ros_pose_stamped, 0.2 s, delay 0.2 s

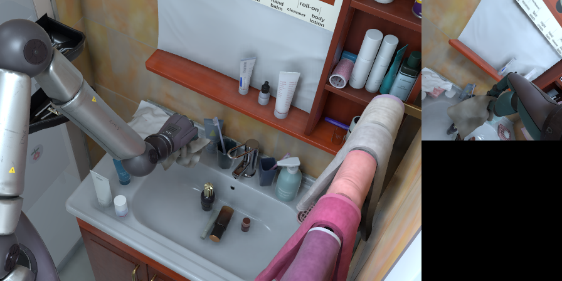R 567 158 431, 37 14 -92, 82 41 39, 0, tips 15 37 124, 24 48 125, 6 51 126, -10 43 56, -22 42 51. Camera 113 -543 1542, 37 47 -80, 82 -57 4
pose: {position: {x: 0.5669, y: 0.1575, z: 0.4313}, orientation: {x: 0.520, y: 0.830, z: 0.162, w: 0.120}}
gripper: {position: 0.0000}
thumb: {thumb_x: 0.0145, thumb_y: 0.0368, thumb_z: 0.1243}
index: {index_x: 0.0244, index_y: 0.0480, index_z: 0.1250}
middle: {middle_x: 0.0061, middle_y: 0.0510, middle_z: 0.1260}
ring: {ring_x: -0.0100, ring_y: 0.0425, ring_z: 0.0560}
little: {little_x: -0.0217, little_y: 0.0416, little_z: 0.0511}

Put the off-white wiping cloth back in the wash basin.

pose: {position: {x: 0.6092, y: 0.0826, z: 0.3556}, orientation: {x: 0.534, y: 0.830, z: 0.043, w: 0.159}}
thumb: {thumb_x: 0.0213, thumb_y: 0.0805, thumb_z: 0.0985}
index: {index_x: 0.0158, index_y: 0.0265, index_z: 0.1132}
middle: {middle_x: 0.0037, middle_y: 0.0281, middle_z: 0.1108}
ring: {ring_x: -0.0104, ring_y: 0.0420, ring_z: 0.0566}
little: {little_x: -0.0213, little_y: 0.0416, little_z: 0.0511}
